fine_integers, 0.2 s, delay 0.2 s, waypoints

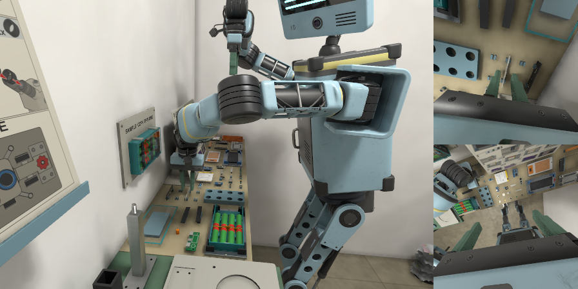R 364 21 446, 0 0 -100, 0 -100 0, 110. L 499 181 42, 0 0 -100, 100 5 0, 23. Base. Camera 299 941 458, 12 -94 -31, -99 -14 3
36434,2080,44582,31408,6,25,11000,49926,18074,4202,-21704,-22712,-12,2283,0,0,0

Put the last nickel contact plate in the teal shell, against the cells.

36447,2071,44574,31419,2,5,11000,49956,17866,3524,-21717,-22720,-9,2283,-69,-12,-1
